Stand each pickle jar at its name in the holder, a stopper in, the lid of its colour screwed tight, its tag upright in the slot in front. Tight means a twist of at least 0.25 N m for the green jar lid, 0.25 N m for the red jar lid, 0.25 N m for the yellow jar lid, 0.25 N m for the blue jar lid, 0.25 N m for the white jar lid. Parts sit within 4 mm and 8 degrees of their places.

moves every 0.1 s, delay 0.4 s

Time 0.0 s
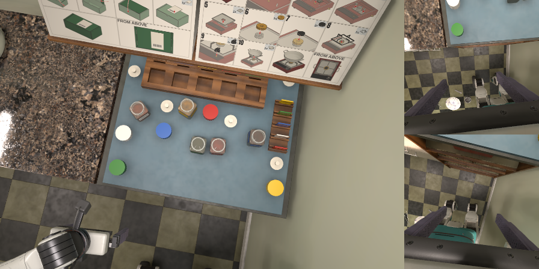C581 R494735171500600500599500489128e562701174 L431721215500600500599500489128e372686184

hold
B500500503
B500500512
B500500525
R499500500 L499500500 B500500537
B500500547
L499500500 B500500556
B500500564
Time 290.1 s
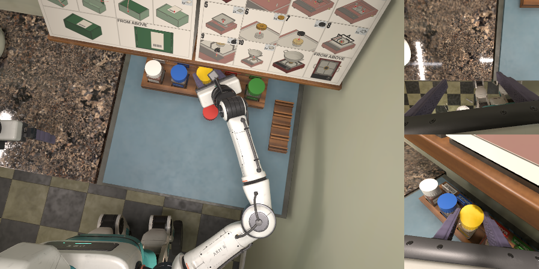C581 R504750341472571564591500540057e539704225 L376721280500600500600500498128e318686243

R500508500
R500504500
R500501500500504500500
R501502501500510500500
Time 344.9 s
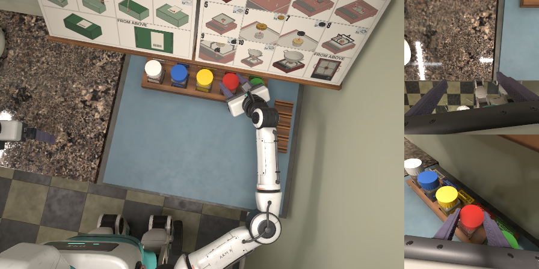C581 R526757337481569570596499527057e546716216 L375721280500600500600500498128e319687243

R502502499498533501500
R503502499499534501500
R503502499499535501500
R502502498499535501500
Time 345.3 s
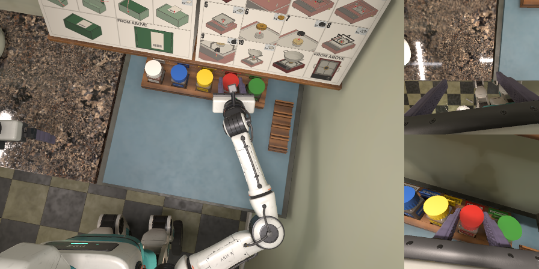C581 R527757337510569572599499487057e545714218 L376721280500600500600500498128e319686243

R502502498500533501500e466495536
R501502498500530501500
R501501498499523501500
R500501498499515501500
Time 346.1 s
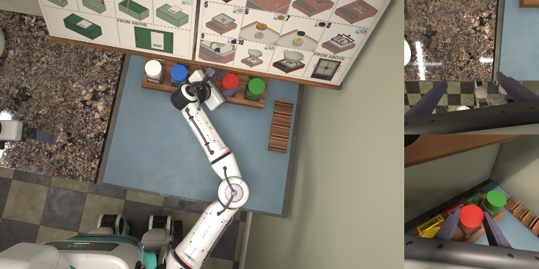C581 R529758336561569538553500415057e522712243 L376721280500600500600500498128e319686243

R499501499499500500514
R499501499499500500512
hold
hold
R500500500
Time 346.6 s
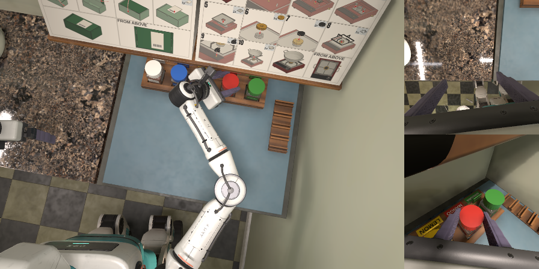C581 R529758336562569538552500415057e521712244 L376721280500600500600500498128e319686243

hold
R500500500500498500500
R500499501500494500500
R500499501500486500500
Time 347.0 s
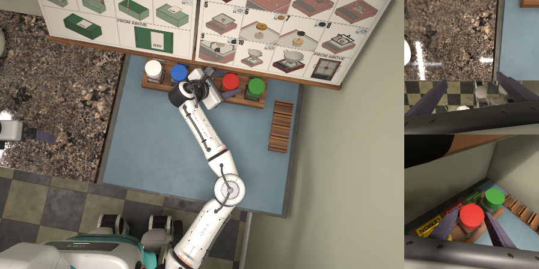C581 R529758336562569537552500415069e521712244 L376721280500600500600500498128e319687243

R499499502500477501500
R499500501500470501500e536501467
R499500501500467500500
R498501501500465500500
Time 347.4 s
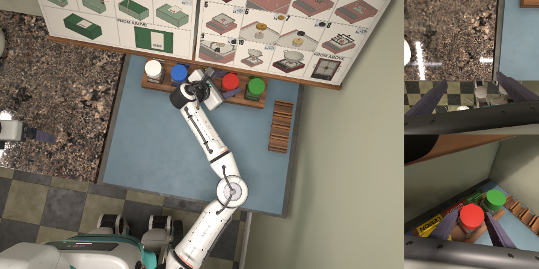C581 R529758337555569547565500424069e525713241 L375721280500600500600500498128e319687243

R497501501500465501500
R497500501500466501500
R497500501500467500500
R498500501500468500500
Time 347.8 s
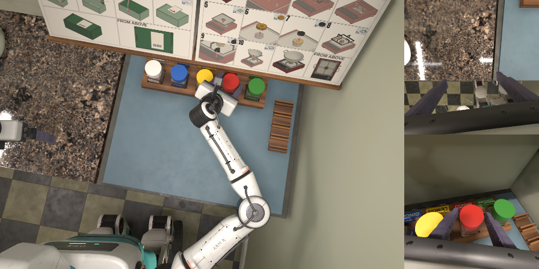C581 R528758337530569565591499459069e540714225 L376721280500600500600500498128e319686243

R498500500500469500500
R498500500500470500500
R497500499500469500500
R497500499500470500500e487502523
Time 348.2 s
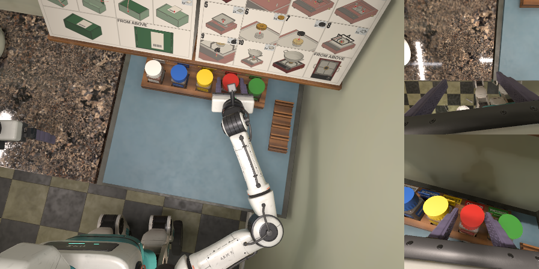C581 R527758337494570571600500508069e546716216 L376721280500600500600500498128e318686243

R496499499501477500500
R497499500501485499500
R499500499500493499500
hold
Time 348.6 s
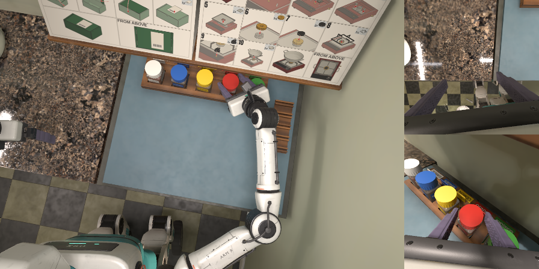C581 R526758337463570561586501551069e543718221 L376721280500600500600500498128e319687243

hold
hold
R500500501500500500460
R500500500500500500460
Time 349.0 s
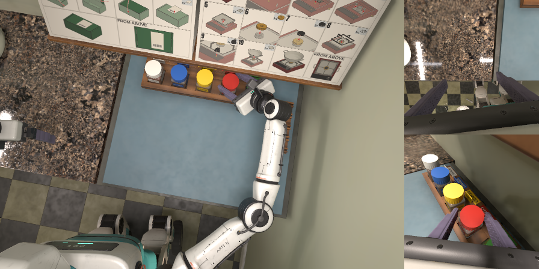C581 R526758337455570556578500562069e540718226 L376721280500600500600500498128e319687243

R500500500500500500460
R501501500500500500460
R500501500500500500490
R500501500500500500490
R501501500500502500490
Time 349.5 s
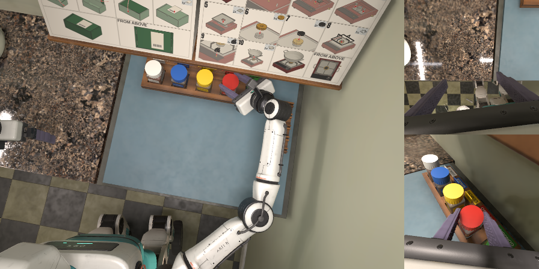C581 R526757337455569556578500563057e540718226 L376721280500600500600500498128e319687243

R501502500500507499500
R502503501500515499500
R503504501500523499500
R504504501500528500500
R504504500499530500500
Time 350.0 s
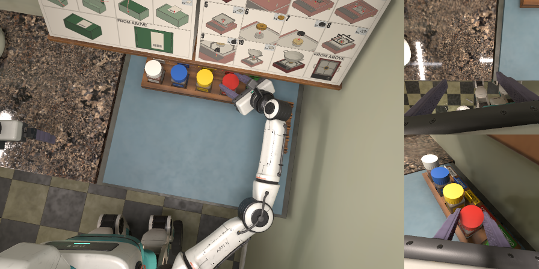C581 R526757337456570557580500560057e541718224 L376721280500600500600500498128e319687243

R503504500499530500500
R503504499499530500500
R503504499499531500500
R503504499499533500500
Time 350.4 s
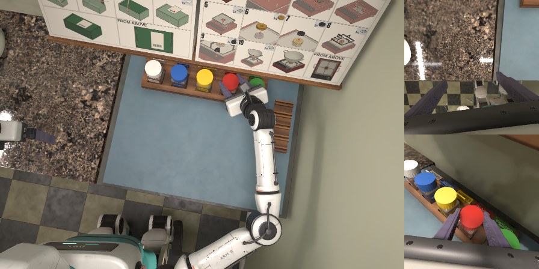C581 R526757337480569569596500528057e546716216 L375721279500600500600500498128e319687243

R503504499499534500500
R503504498499535501500
R503504498499535501500
R502504498499533500500
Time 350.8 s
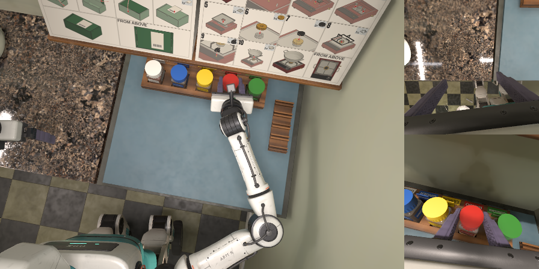C581 R528757338514569571598500481057e543714221 L376721280500600500600500498128e319687243

R502504497500531500500
R501504497500523500500
R500503498500514500500
R500503499500507501500
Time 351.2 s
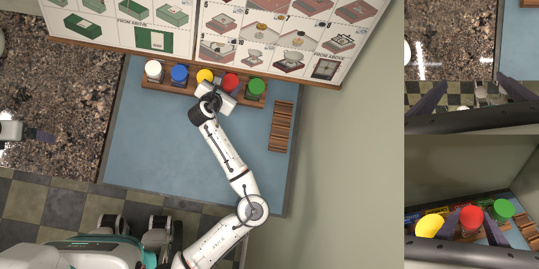C581 R529758337548569554575500434057e530713236 L376721280500600500600500498128e319687243

hold
hold
R499503499499500500500
hold
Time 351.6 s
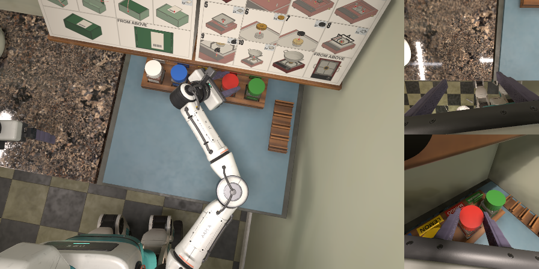C581 R529758336562569538553500415057e521714244 L376721280500600500600500498128e319687243

R499503499499500500514
R499503499499500500512
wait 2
R500502500
hold
R500500500500499500500
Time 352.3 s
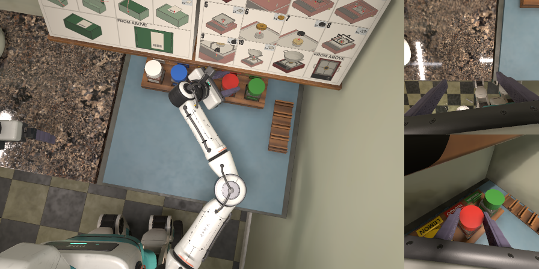C581 R529758336562569538552500415063e521714244 L376721280500600500600500498128e319687243

R500499501500496500500
R500499501500491500500
R499499501500481500500e526497479
R499500501500472500500
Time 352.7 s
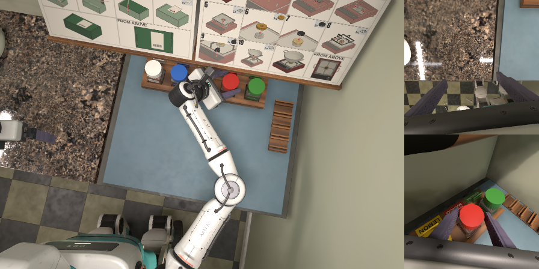C581 R529758336562569538553500415069e521714244 L375721280500600500600500498128e319687243

R499500501500468501500
R498501502499466501500
R497501502499465500500
R497501501500465500500
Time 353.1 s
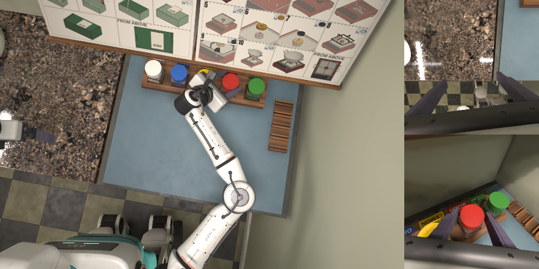C581 R529758337546569556578499437069e532713235 L376721280500600500600500498128e319687243

R497500500500466501500
R498500500500467501500e510500483 Le500499500
R498499501500468500500
R498499500500469500500
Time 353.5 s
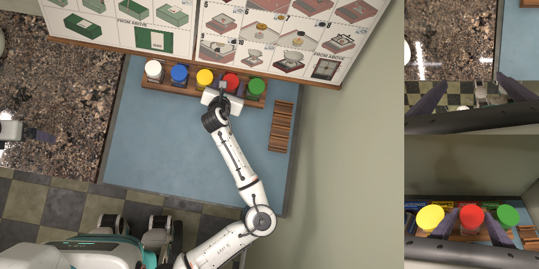C581 R528758337516570570598499478069e544716220 L376721280500600500600500498128e319687243

R497501499500469500500
R497501499500469500500
R496500499500474500500
R496499500501482500500
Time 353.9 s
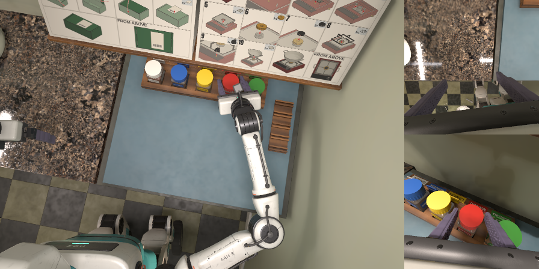C581 R527758337481570569596500526069e546717216 L376721280500600500600500498128e319686243

R499500499501490499500
R500500499
R500500500
hold
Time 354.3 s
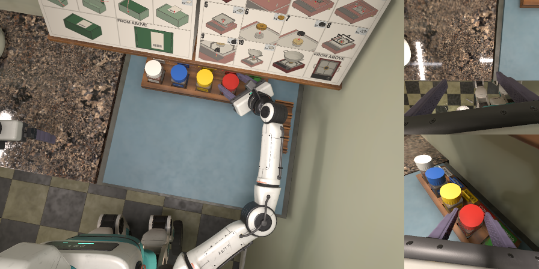C581 R526758337456569557580500560069e540719225 L376721280500600500600500498128e319686243

R500500500500500500460
R500500500500500500460
R500500500500500500460
hold
R500500500500500500460
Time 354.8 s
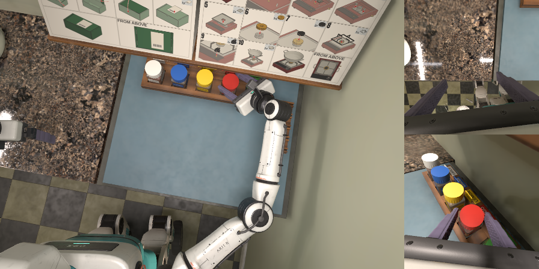C581 R526758337455569556578499563069e540719226 L376721280500600500600500498128e319686243

R500500500500500500490
R500500500500500500490
R500501500500504500490
R500501501499509500500
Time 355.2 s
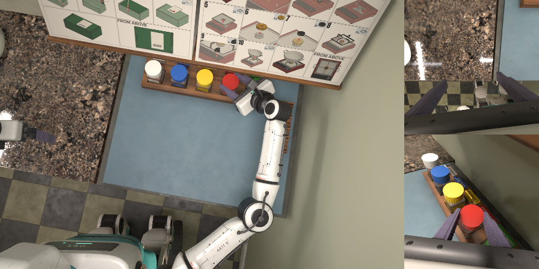C581 R526758337455569556578500563057e539719226 L376721280500600500600500498128e319686243

R501502501499517500500
R502502501499525500500
R503502500499530500500e512491481
R503502500499530501500
R502503500499529501500
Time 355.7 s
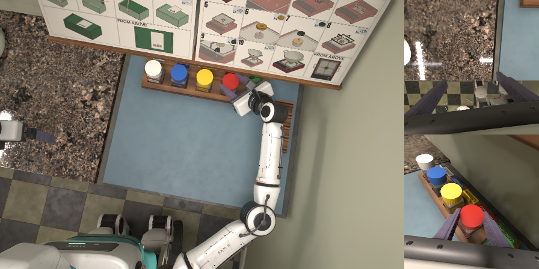C581 R526758337464570562586500551057e543719221 L376721280500600500600500498128e319686243

R502503500499531501500
R502503500499534501500
R503503499499536501500
R503502499499537501500
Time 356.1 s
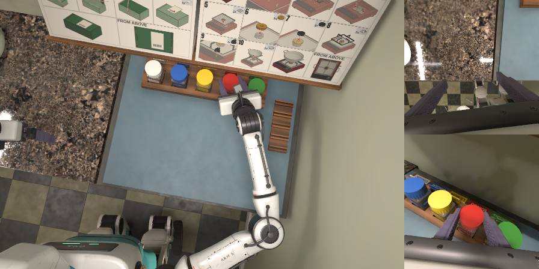C581 R527758337495569572600499507057e546715216 L375721280500600500600500498128e318686243

R502502499500534501500
R502502498500530501500
R501502498500525501500
R501502498500521501500
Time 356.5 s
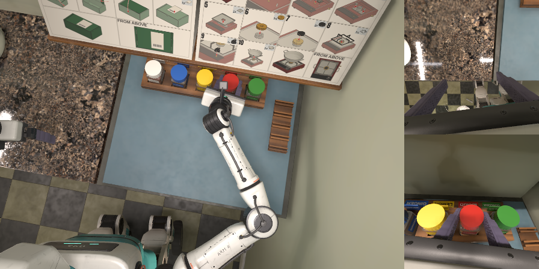C581 R528758337533569564589499455057e539714226 L376721280500600500600500498128e318686243

R500502498500518501500
R499502497499513501500
R499502498499509501500
hold
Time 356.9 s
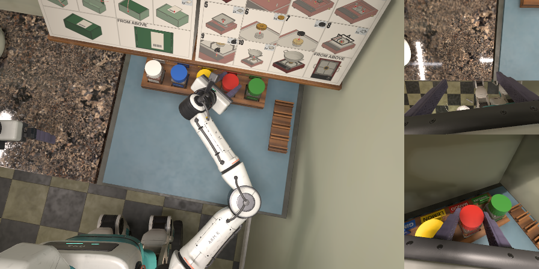C581 R529758337554569549568500427057e529714238 L376721280500600500600500498128e318686243

hold
R498502498499505501515
R498502498499505501512
hold
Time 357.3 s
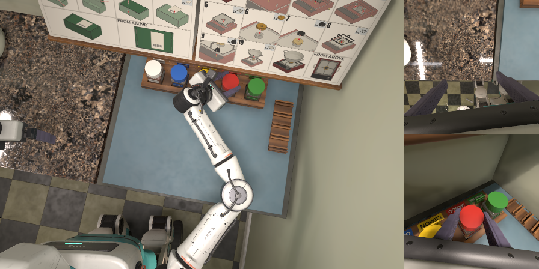C581 R529758337557569545562500421057e526714240 L376721280500600500600500498128e318686243

hold
hold
hold
hold
R500500500
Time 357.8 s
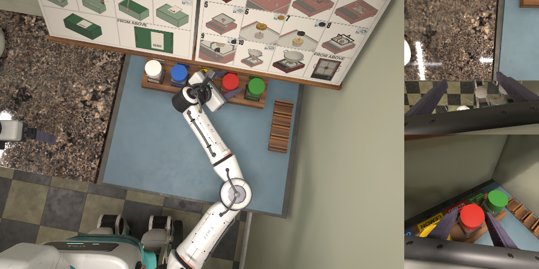C581 R529758337558569543559500420072e524714241 L375721280500600500600500498128e318686243

hold
hold
hold
R498498499
R496495497
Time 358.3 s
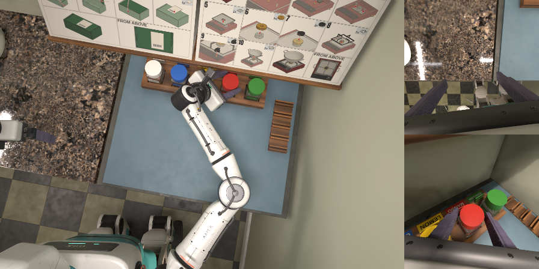C581 R529759336559570541558499419069e524714242 L376721280500600500600500498128e318686243

R493491494
R490487491
R486482489
R483480486500499501500
R481481480499492501500
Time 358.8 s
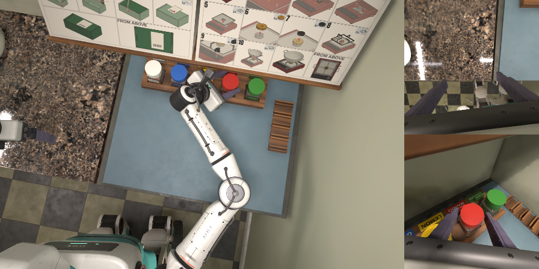C581 R527757335559569541558499419069e524713241 L376721280500600500600500498128e318686243

R480483473498485501500e524492478
R478485466496481503500e528493472
R476488461494478505500e528493468
R475490459492477506500
